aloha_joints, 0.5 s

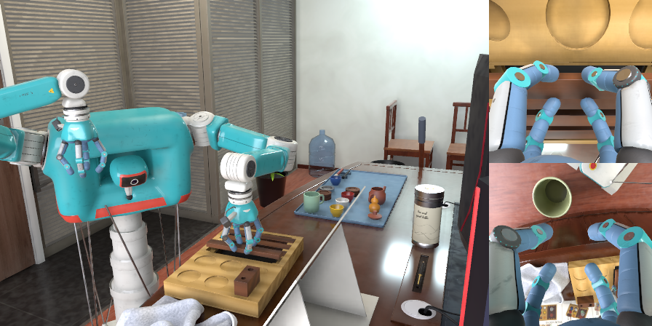R joints 106 56 -55 122 121 -101 20, 310 -137 280, -1 0 -100, 24 97 0, 51, tips 0 -32 123, 32 0 123, 0 32 123, -32 0 123. L joints 73 46 -56 91 -100 101 -38, 505 206 68, -3 4 -100, -9 -100 -3, 36, tips 0 24 122, 25 0 123, 0 -25 123, -25 0 122. Torso joints 328. Base. Camera 1415 -215 564, -87 41 -26, 44 90 -3
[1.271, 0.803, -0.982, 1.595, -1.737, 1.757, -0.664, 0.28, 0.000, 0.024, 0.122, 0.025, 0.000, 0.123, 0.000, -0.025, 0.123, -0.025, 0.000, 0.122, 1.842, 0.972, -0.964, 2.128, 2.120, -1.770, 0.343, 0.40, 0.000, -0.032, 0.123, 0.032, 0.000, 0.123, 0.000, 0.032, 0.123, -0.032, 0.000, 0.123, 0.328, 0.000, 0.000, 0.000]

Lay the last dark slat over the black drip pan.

[1.332, 0.791, -1.063, 1.564, -1.686, 1.780, -0.647, 0.17, 0.000, 0.012, 0.117, 0.006, 0.001, 0.115, 0.004, -0.007, 0.115, -0.008, 0.001, 0.115, 1.844, 0.972, -0.963, 2.126, 2.122, -1.771, 0.343, 0.41, 0.000, -0.032, 0.124, 0.032, 0.000, 0.123, 0.000, 0.032, 0.123, -0.032, 0.000, 0.123, 0.328, 0.000, 0.000, 0.000]
